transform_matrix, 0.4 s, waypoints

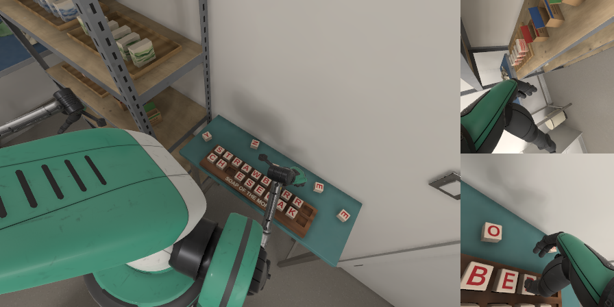R 410 -336 70, -8 -15 -99, 84 -54 1, 52, tips 15 13 124, 24 80 125, 6 80 126, -10 41 64, -22 40 57. L 266 546 220, -43 57 -70, -90 -35 27, 96, tips 15 12 123, 21 -106 124, 4 -106 125, -13 -107 122, -28 -104 102. Base. Camera -17 -186 879, 50 14 -85, 35 -94 5
right matrix: 0.538 0.839 -0.078 0.410 0.827 -0.543 -0.146 -0.336 -0.165 0.014 -0.986 0.070; gripper: 0.052; thumb: 0.015 0.013 0.124; index: 0.024 0.080 0.125; middle: 0.006 0.080 0.126; ring: -0.010 0.041 0.064; little: -0.022 0.040 0.057
left matrix: 0.087 -0.898 -0.431 0.266 -0.741 -0.348 0.575 0.546 -0.666 0.270 -0.695 0.220; gripper: 0.096; thumb: 0.015 0.012 0.123; index: 0.021 -0.106 0.124; middle: 0.004 -0.106 0.125; ring: -0.013 -0.107 0.122; little: -0.028 -0.104 0.102
base: 0.000 0.000 0.000

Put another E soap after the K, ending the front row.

right matrix: 0.848 0.530 0.005 0.435 0.530 -0.848 -0.010 -0.401 -0.001 0.011 -1.000 0.070; gripper: 0.053; thumb: 0.015 0.013 0.125; middle: 0.006 0.081 0.126; ring: -0.010 0.040 0.066; little: -0.022 0.040 0.060
left matrix: 0.087 -0.898 -0.432 0.266 -0.741 -0.348 0.575 0.546 -0.666 0.270 -0.695 0.221
